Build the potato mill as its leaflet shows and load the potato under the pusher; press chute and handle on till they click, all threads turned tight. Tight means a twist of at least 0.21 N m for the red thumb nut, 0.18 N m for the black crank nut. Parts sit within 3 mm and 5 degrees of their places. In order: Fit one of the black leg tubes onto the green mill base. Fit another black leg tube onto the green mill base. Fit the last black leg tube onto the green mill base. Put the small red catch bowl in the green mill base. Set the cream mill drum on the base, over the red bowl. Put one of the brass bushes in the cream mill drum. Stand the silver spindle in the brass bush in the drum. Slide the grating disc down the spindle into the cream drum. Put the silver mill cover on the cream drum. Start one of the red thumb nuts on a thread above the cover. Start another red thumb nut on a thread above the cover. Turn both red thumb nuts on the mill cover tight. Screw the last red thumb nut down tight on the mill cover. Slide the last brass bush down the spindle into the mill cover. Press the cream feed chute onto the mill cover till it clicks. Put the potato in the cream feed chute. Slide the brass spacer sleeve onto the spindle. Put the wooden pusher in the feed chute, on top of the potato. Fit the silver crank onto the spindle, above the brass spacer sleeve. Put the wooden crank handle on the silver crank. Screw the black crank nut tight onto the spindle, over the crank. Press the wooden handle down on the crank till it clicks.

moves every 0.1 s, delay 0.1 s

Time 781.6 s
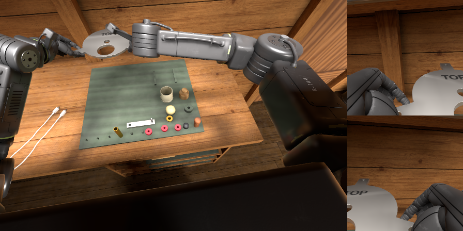C561 R462588365443577528529486595011t513523604i512555606m506538553r491536547l482535543e555563317 L418588358546577544555514418011t512476604i513444605m505462553r492464547l482465543e391595257

hold
R503499499
L502498498
Rt499524491
L502498498
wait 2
B500501500
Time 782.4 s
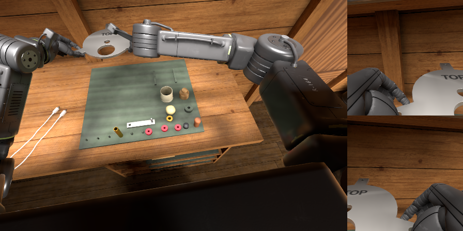C561 R463588366443577528529486595011t513523604i512555606m506538553r491536547l482535543e556563317 L419588358546577544555514418011t512477604i513444605m505462553r492464547l482465543e391595257

B498506500
R502498498 B496513500
B493519500
B491525500
B489531501
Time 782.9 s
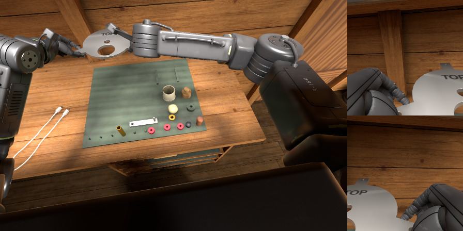C561 R463588365443577528529487595011t513523604i512555606m506538553r491536547l482535543e554563315 L419588358546578544555514418011t512477604i513444605m505462553r492464547l482465543e389595255

B488537501
L499499499 B486543500
B484547500
B482551501
B481555501
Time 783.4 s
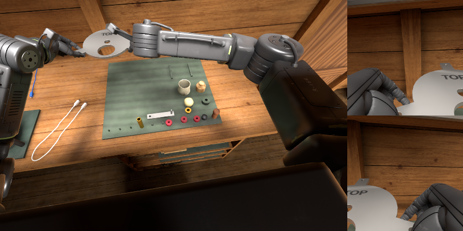C561 R463588365443577528529487595011t513523604i512555606m506538553r491536547l482535543e553563315 L419588358546577543555514418011t512477604i513444605m505462553r492464547l482465543e388595255

B480559501
B480561501
B479563501
B478564500
B478565500
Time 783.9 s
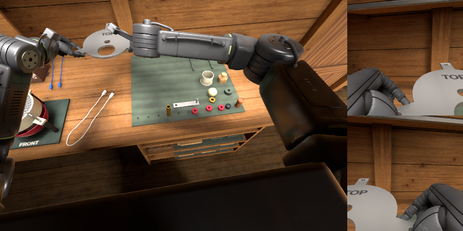C561 R463588365443577528529487595011t513523604i512555606m506538553r491536547l482535543e556563317 L419588358546577544555514418011t512477604i513444605m505462553r492464547l482465543e391595257

B478565501
B478564501
B479562501
B480560501
B480558501
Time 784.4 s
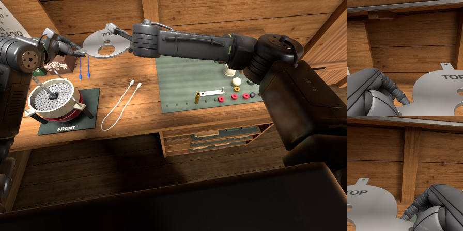C560 R463588366443577528529486595011t513523604i512555606m506538553r491536547l482535543e556563317 L419588359546577544555514418011t512477604i513444605m505462553r492464547l482465543e392595257

B481554500
Lt501476491 B483550500
B485546501
B486541501
B488535500
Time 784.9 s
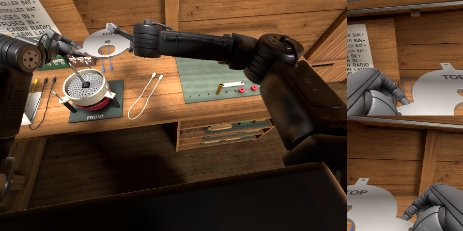C560 R463588366443577528529486595011t513523604i512555606m506538553r491536547l482535543e555563316 L419588359546577544555514418011t512477604i513444605m505462553r492464547l482465543e390595256

B490529500
B492523500
B494517500
B497511500
hold
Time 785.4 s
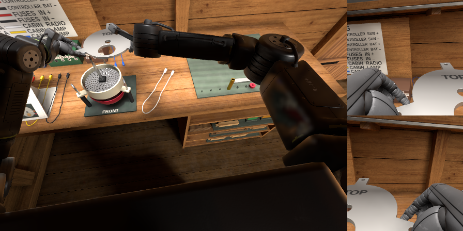C560 R463588366443577528529486595011t513523604i512555606m506538553r491536547l482535543e557563317 L419588359546577544555514418011t512477604i513444605m505462553r492464547l482465543e392595257

hold
hold
hold
Rt499524492i505471487
hold
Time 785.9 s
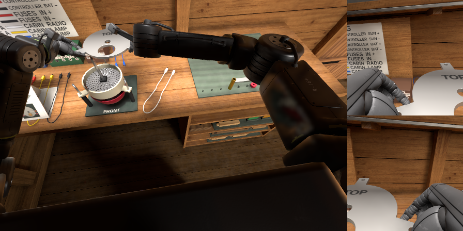C561 R463588365443577528529487595011t513523604i512555606m506538553r491536547l482535543e555563316 L419588358546577544555514418011t512477604i513444605m505462553r492464547l482465543e391595256

hold
hold
hold
R496496495 L496496495
R489495491 L488495492
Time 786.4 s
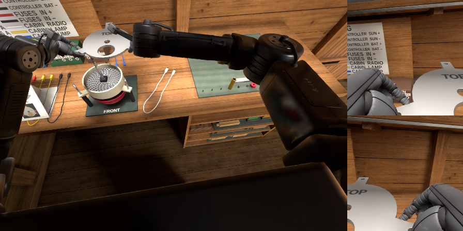C561 R463588365443577528529487595012t513521605i514554606m506538553r491536547l482535543e556563317 L419588358546577544555514418011t512477604i513444605m505462553r492464547l482465543e391595257

R477497486e478497501 L477497486
R469502481500501500500e470490501 L468501483500501500500
R466506480e466482501 L465505481
R469509481e468484500 L467508483
R477510485e475494498 L476509486
